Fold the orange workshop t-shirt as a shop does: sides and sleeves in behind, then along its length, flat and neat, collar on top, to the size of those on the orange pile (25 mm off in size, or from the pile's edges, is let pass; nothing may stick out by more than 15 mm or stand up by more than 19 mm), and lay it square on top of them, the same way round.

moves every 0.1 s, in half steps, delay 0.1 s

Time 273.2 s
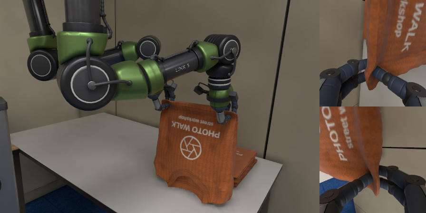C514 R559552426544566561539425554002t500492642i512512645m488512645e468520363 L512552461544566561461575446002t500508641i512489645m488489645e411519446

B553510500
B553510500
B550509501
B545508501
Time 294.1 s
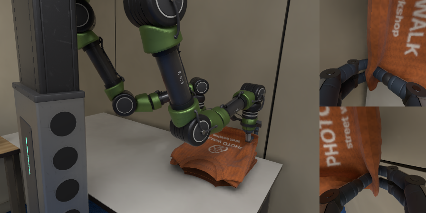C514 R608594493539573556543432559002t500492642i512511645m488512645e527562421 L560594527539573555457568440002t500508641i512489645m488489645e463560488

R502504505497500501500 L502506505
R505508507 L503510508497500501500
R506510510496500503500 L506512510496500503500
R508514511496500503500 L507512512496500503500
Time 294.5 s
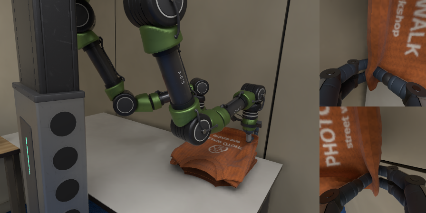C514 R609595494539574555543433560002t500492642i512511645m488512645e528562422 L561596528539574555457567440002t500508641i512489645m488489645e464560489

R509514513494500504500 L509514513495500502500
R509516513494500504500 L509514513495500502500
R511514514494500504500 L509516513494500504500
R509514513494500504500 L509516513494500504500
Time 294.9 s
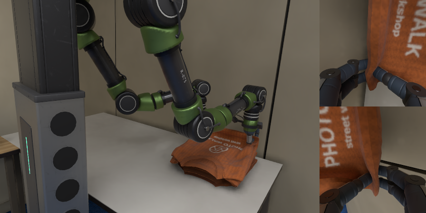C514 R611598496538576553544435562002t500492642i512511645m488512645e530560425 L563598530538576553456565438002t500508641i512489645m488489645e466558490

R509514513494500504500 L509516513493500505500
R511514514494500504500 L510514516493500505500
R511514514493500505500 L510514516493500505500
R511514514493500505500 L510514516494500504500
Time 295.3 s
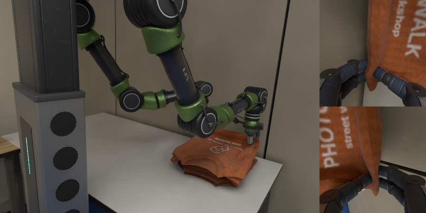C514 R613601498536579550546439564002t500492642i512511645m488512645e534558428 L565601532536579550454561436002t500508641i512489645m488489645e470556493

R510514516491500505500 L511514514494500504500
R510514516491500505500 L510514516493500505500
R510514516491500505500 L510514516491500505500
R511514514493500505500 L510514516490500506500
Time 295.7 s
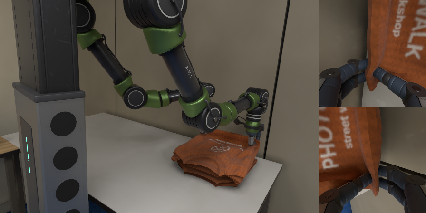C514 R615604500533582546547443567002t500492642i512511645m488512645e537554432 L567604535534582547453558433002t500508641i512489645m488489645e474553495

R511514514492500507500 L510514516490500506500
R513512515490500506500 L510514516490500506500
R512510517490500506500 L512512517490500506500
R510510516490500506500 L510512516490500506500
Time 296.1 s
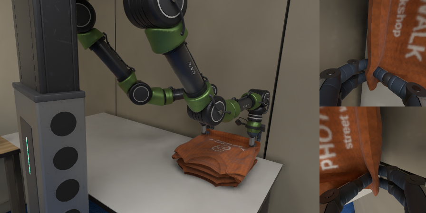C514 R617607503530586542549448570002t500492642i512511645m488512645e542549436 L569607537530585542450552430002t500508641i512489645m488489645e478549498

R509510513490500506500 L511510514491500505500
R507508512493500505500 L507508512493500505500
R505506509494500504500 L505506509494500504500
R502504505496500503500 L501504507
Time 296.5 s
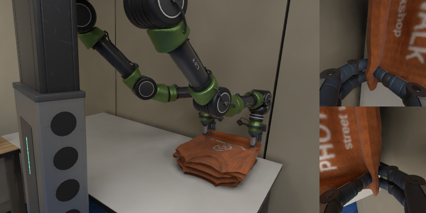C514 R619609505527589537551454572002t500492642i512511645m488512645e547543441 L571609540527588538449547428002t500508641i512489645m488489645e483544502

R501502503496500503500 L500500504497500501500
hold
hold
L497500501
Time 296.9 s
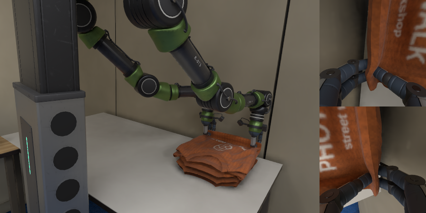C514 R620610506526590535552456573002t500492642i512511645m488512645e549540443 L572610541526590536448544427002t500508641i512489645m488489645e485542503

hold
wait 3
R499494502t500519490i500483492m500482492 L499494502t500482490i500517492m500516492
R499492502501500498500t500502498i500498498m500497498 L499492502t500499498i500501498m500501498
R500490504t500481503i500516501m500515501 L501490503t500520504i500483502m500483502
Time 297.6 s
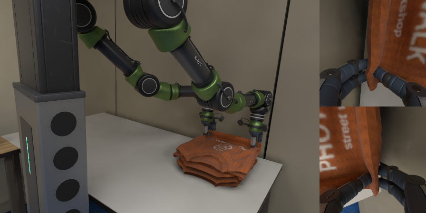C514 R620610506525590535552456573003t500492642i512511645m488512645e549540443 L572610541526590536448544427002t500508641i512489645m488489645e485541503

R500490504t500473503i500523501m500522501 L501490503t500527504i500477502m500477502
R500488504t500471503i500524501m500524501 L500488504t500529504i500476502m500476502
R501488503t500483501i500514500m500514500 L500488504503500499500t500516501i500486500m500487500
R499488502503500499500t500495500i500505500m500505500 L500488504t500505500i500495500m500495500
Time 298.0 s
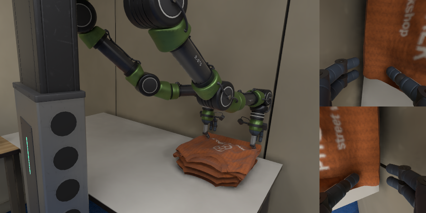C514 R620608507526590536552456573050t500466645i512533647m488533646e550539444 L572608542526590536448544427050t500534646i512467647m488467647e486541504

R499488502 L499490502
Ri500499500m500499500 Li500501500
Lt500499500
hold
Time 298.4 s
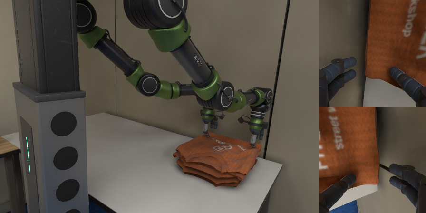C514 R621607508526589537552455573054t500464645i512535646m488535646e549539444 L573607542526589537448545427054t500536645i512465647m488465647e486541504

hold
R498494499 L498496499
R498488499e504484504 L498488499e504486502
R498474499e504472504 L498474499e504474502
R498462499e504456504 L496460498e503460504
R496448498e503448504 L496448500e503450504
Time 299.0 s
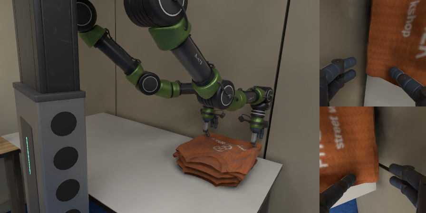C514 R621605508526589537552455573054t500464645i512535646m488535646e550538444 L573605542526589537448545427054t500536645i512465647m488465647e486540504

R496436498e503444504 L496438500e503446504
R496438500e503444504 L497438501e503444504
R496442500e503444504 L498442499e504444502
R496446500e504442504 L498446499e504444502
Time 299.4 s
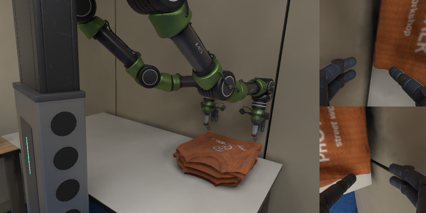C514 R621595508526589537552455573054t500464645i512535646m488535646e549530444 L573595542526589537448545427054t500536645i512465647m488465647e486532503

R498446499e504442504 L498446499e504444502
R498446499e504442504 L496448498e504444502
R496448498e504442504 L496450498e504444502
R496446498e503442504 L496448500e504444502
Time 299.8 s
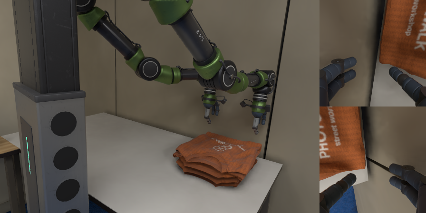C514 R621586508526589537552455573054t500464645i512535646m488535646e549522444 L573586542526589537448545427054t500536645i512465647m488465647e486524503

R496448498e503442504 L496448500e503442504
R496446498e504440504 L497446501e503442504
R496446498e504440504 L498446499e505442503
R496448498e504440504 L498448499e505442503
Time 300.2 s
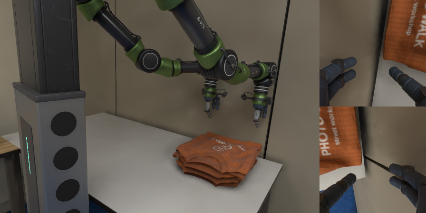C514 R621578508526589537552455573054t500464645i512535646m488535646e549513444 L573578542526589537448545427054t500536645i512465647m488465647e486515503

R498448499e504440504 L496448498e504442502
R498446499e504440504 L496446498e504442502
R498444499e504440504 L496446500e503442504
R496444498e504442504 L496446500e504442504
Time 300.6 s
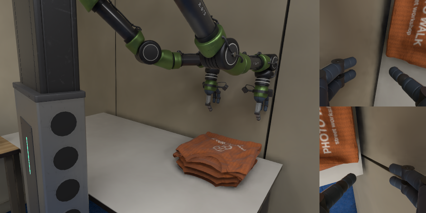C514 R621569508526589537552455573054t500464645i512535646m488535646e549505444 L573569542526589537448545427054t500536645i512465647m488465647e486506503

R496446500e504442504 L496448500e504442504
R496450500e504442504 L496450498e505442503
R496458500e504440504 L498458499e505442503
R496470498e506448505 L498468499e505450503
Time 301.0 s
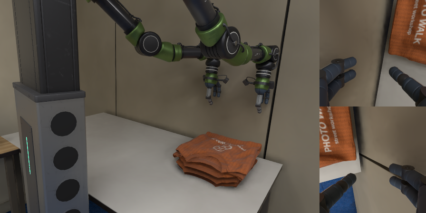C514 R621561508526589537552455573054t500464645i512535646m488535646e549496444 L573561542526589537448545427054t500536645i512465647m488465647e486498503

R496482498
hold
hold
hold
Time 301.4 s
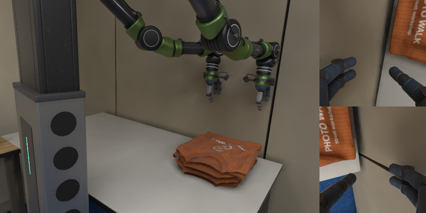C514 R621558508526589537552455573054t500464645i512535646m488535646e550491444 L573558542526589537448545427054t500536645i512465647m488465647e486492504

R494498495t500495500i500505500m500505500 L491496496499500497500t500505500i500495500m500495500
R493502488502498501500t500486500i500514500m500514500 L484498492498502495500t500514500i500487500m500487500
R487510476505496503500t500478500i500522500m500522500 L470500483495504491500t500521500i500479500m500479500
R483516463508494506500t500475500i500526500m500526500 L460502478495508487500t500526500i500474500m500474500
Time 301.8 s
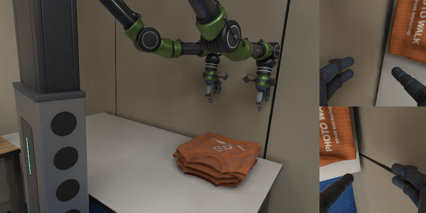C514 R620559507526589537552455573069t500456645i512542647m488542647e549492443 L572558542528589536449546427069t500544646i512458647m488458647e485494503

R477524451509494509500t500473500i500528500m500528500 L448502470493510483500t500527500i500472500m500472500
R476526446511492510500 L440504464492510480500m500481500
R476528444510492512500 L436504462490512479500t500511499i500489499m500489499
R477528442510492512500 L435506461490512479500
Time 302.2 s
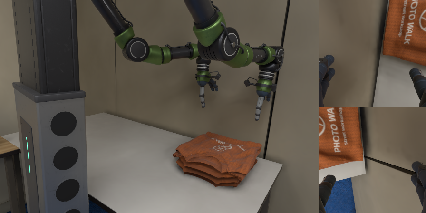C514 R617563499520588543551453572126t500427645i512573647m488573647e546498437 L564559536538587531449548428126t500573646i512428647m488428647e473504500

R478528440511492514500t500499500 L436506462489512481500
R478528440511490514500 L436506462487512480500
R480526441511490514500 L437506460487514480500
R482524442510490516500 L435506461486514479500
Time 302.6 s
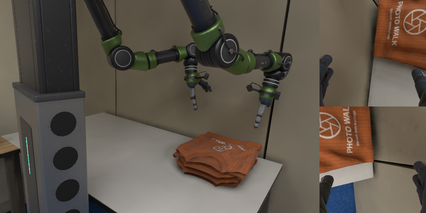C514 R614568490510586549551453572126t500425645i512574647m488574647e544503429 L554560530550584522450549429126t500575645i512426647m488426647e458513495

R482524442509490518500 L435508459485514481500
R482522442509490518500 L435508459485512481500
R482522442508488520500 L436508462485512481500
R485520441508488520500 L436508462485512481500
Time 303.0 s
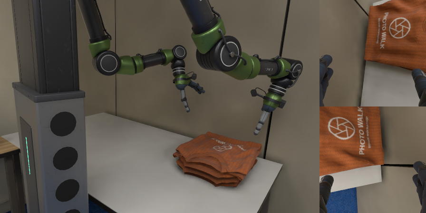C514 R611572480499584554551454572126t500425645i512574647m488574647e544505423 L544561523560579511449548428126t500575645i512426647m488426647e444518490

R486520442507488521500 L438508463485514481500
R486518442506490523500 L439510461484514483500
R488516447505490522500 L444510464486512484500
R490512453505492521500 L449510468487510487500
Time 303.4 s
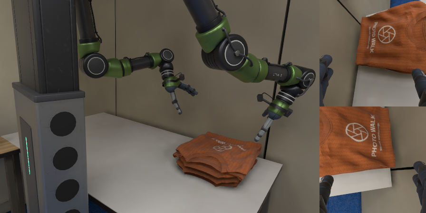C514 R608576471485581557552457574126t500425645i512574647m488574647e547504420 L534563516568573499449547428126t500575645i512426647m488426647e432521485

R491510464504494515500 L461506476490508488500
R495506475502496510500 L472504484493506492500
L485502490
R496500494501498503500
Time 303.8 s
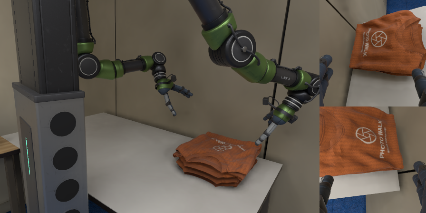C514 R607578465476578558553460575126t500425645i512574647m488574647e552501418 L528564512573568492449546428126t500575645i512426647m488426647e425522481

L495500497498500499500
hold
L497498501
hold
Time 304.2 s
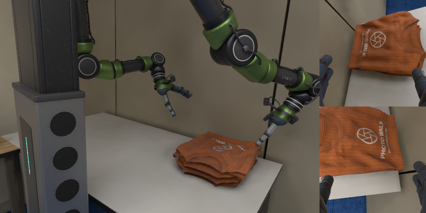C514 R607578465475577558553461575126t500425645i512574647m488574647e553501418 L527564512573568491449546427126t500575645i512426647m488426647e424522481

R496496500t500509500i500491500m500491500 L497498501t500495500i500505500m500505500
R494498499498500499500t500512500i500488500m500488500 L496500500502502501500
R491498500t500512500m500489500 L493502501504506500500t500495500m500505500
R487500500497502496500t500511499i500490499m500490499 L489504504505510498500t500495500i500504500m500504500
R482500500498502495500t500511500i500490500m500490500 L484506505508512497500t500495500i500504500m500505500
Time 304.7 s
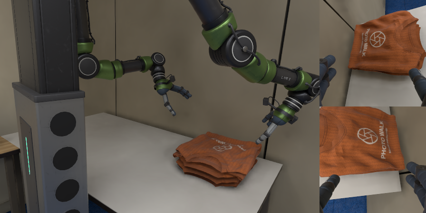C514 R606578465475578558553461575108t500437646i512562647m488562647e552501418 L527564512573568491447547429121t500569645i512431647m488432647e424522481

R477504502496504494500t500512500i500489500m500489500 L480508508511516496500t500497501i500502501m500502501
R472504502497504492500t500512500i500489500m500489500 L478510509514520494500t500487503i500509502m500510502
R468506502497504492500t500512500i500489500m500489500 L476512508517524493500t500497500i500502500m500502500
R466504501495504491500t500512500i500489500m500489500 L474514507517524493500t500490501i500508501m500508501
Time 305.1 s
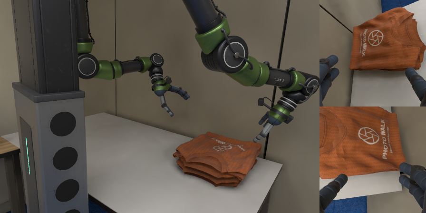C514 R603579465479579557553460575081t500451646i512550647m488549647e547505417 L524566513573567488442552438106t500561647i512437648m488438648e424522480

R468506502495504491500t500512500i500488500m500489500 L473514509519524494500t500506498i500497498m500496498
R468506502495504491500t500512500i500488500m500488500 L475516510518524491500m500496499
R468508502495506491500t500512500i500488500m500488500 L476516508518524491500
R466506501495506491500t500512500i500488500m500488500 L479516507516524490500
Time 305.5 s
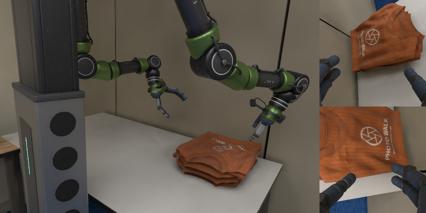C514 R598580465485582555553460575054t500465646i512536647m488537647e538510415 L520568515575565484437561452109t500563646i512437647m488437647e422522479

R466506501495504491500t500512500i500488500m500488500 L479516507517522488500
R466508501495504491500t500512500i500487500m500487500 L479518505517522488500
R466508501495504491500t500505500i500488500m500488500 L480518504515522487500
R466510501495504491500t500505500i500494500m500494500 L482518505515520487500
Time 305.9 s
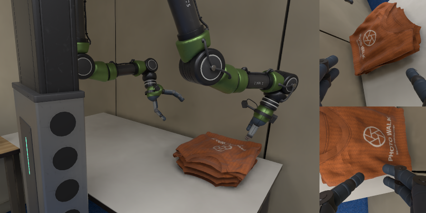C514 R593581465490584553553459574026t500479646i512522647m488523647e531514413 L517571516576561480436569467112t500565646i512436646m488436647e420522478

R468508502495504491500t500502499i500498499m500498499 L484518505513520487500
R468510502495504491500t500508498i500496498m500496498 L485518504514520485500
R468508502495506493500t500501500i500499500m500499500 L486520502514520485500
R468508502495506493500t500505499i500495499m500495499 L489520499512520484500
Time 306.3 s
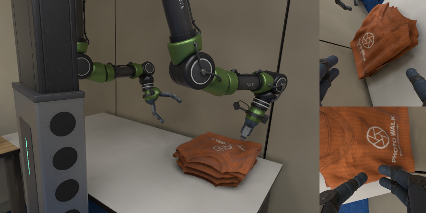C514 R588583466496586551552458574015t500484645i512517646m488517646e524517412 L515574517578557475438576480112t500565646i512436646m488436647e419522476

R466510501495504493500t500508497i500492498m500492498 L490520497512520484500
R468510502495504491500t500499500i500500501m500500501 L492520498511518483500
R468512502495504491500t500496501i500502501m500502501 L492520498509518482500
R468510502495504491500 L495520497509516482500
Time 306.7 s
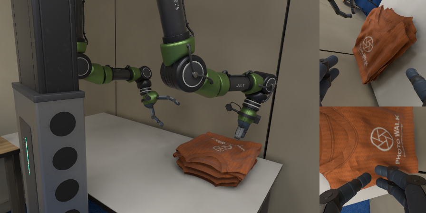C514 R583585466502588548553458574008t500488644i512513646m488513646e518519410 L514578517581551470445583492112t500565646i512436646m488436647e418522475

R468512502495504493500 L495522497508516484500
R468512502495504493500t500499501 L495522497506516483500
R468512502495504493500 L495522497507516481500
R468512502495504493500 L497522496505516480500
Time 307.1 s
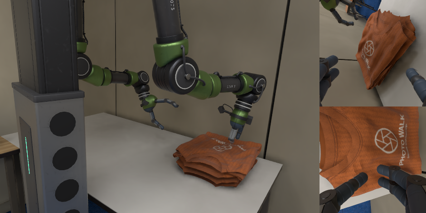C514 R578587467507589545553458574015t500483645i512515646m488515647e512520408 L513582516582544464453588501112t500565646i512436646m488436647e418522475

R468514502495504493500 L497524496505514480500
R468514502495504493500 L497524496503514481500
R468514502495504493500 L496526496503514481500
R470514503495504493500 L497526496502512483500
